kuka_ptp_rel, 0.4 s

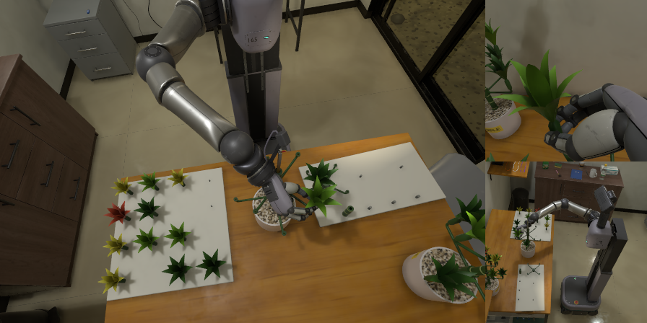R joints 97 31 76 72 102 22 -113, 672 19 283, 7 82 -57, 99 -14 -8, 6, tips 15 29 104, 21 48 105, 5 48 105, -8 36 47. Torso joints 842. Base. Camera 826 -106 807, -48 -1 -88, 13 99 -9

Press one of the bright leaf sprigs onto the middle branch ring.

PTP_REL {A1 2.84, A2 2.59, A3 -0.08, A4 3.40, A5 -0.41, A6 1.65, A7 1.74}
GRIP(0.0)
SET_thumb({thumb_x 1.0, thumb_y -17.1, thumb_z 6.6})
SET_index({index_x 3.0, index_y 10.7, index_z 4.6})
SET_middle({middle_x 0.4, middle_y 5.2, middle_z 2.2})
